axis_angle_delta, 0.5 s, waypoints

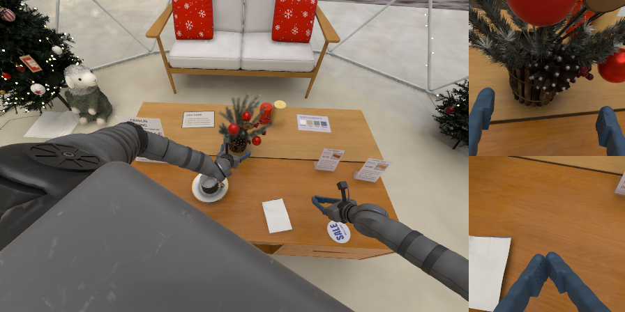R 519 -97 632, 35 50 -79, 82 -57 0, 0. L 567 334 618, 79 20 -57, 25 -97 0, 124. Camera 80 38 1415, 47 30 -83, 53 -85 0

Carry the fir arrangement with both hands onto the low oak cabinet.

right position: 0.0 0.0 0.0
left position: 6.1 3.4 -6.1
